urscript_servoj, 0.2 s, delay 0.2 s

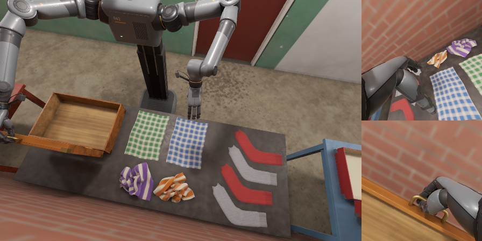R joints 103 65 -122 64 164 -6 -28, 806 -385 1255, 48 20 -85, 87 -2 49, 0, tips 14 47 120, 24 51 124, 6 52 123, -12 46 118. L joints 75 117 -86 119 -100 43 -141, 479 381 1182, 0 1 -100, -98 -18 0, 96, tips 17 13 122, 29 -106 123, 6 -107 125, -18 -107 121. Torso joints 835. Base. Camera 912 369 1999, -39 -3 -92, -15 99 3
servoj([1.8027, 1.1378, -2.1373, 1.1126, 2.8698, -0.1049, -0.4870]) # right
rq_move(255) # right
set_thumb([0.014, 0.047, 0.120]) # right
set_index([0.024, 0.051, 0.124]) # right
set_middle([0.006, 0.052, 0.123]) # right
set_ring([-0.012, 0.046, 0.118]) # right
servoj([1.3108, 2.0462, -1.5007, 2.0818, -1.7372, 0.7454, -2.4627]) # left
rq_move(0) # left
set_thumb([0.017, 0.013, 0.122]) # left
set_index([0.029, -0.106, 0.123]) # left
set_middle([0.006, -0.107, 0.125]) # left
set_ring([-0.018, -0.107, 0.121]) # left
set_torso([0.835])
set_base([0.000, 0.000, 0.0000])

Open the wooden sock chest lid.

servoj([1.7608, 1.0563, -2.1162, 0.9818, 2.8493, -0.1735, -0.4428]) # right
set_thumb([0.022, 0.079, 0.100]) # right
set_index([0.023, 0.034, 0.115]) # right
set_middle([0.006, 0.044, 0.118]) # right
set_ring([-0.013, 0.045, 0.118]) # right
servoj([1.3094, 2.0482, -1.5028, 2.0800, -1.7342, 0.7409, -2.4674]) # left
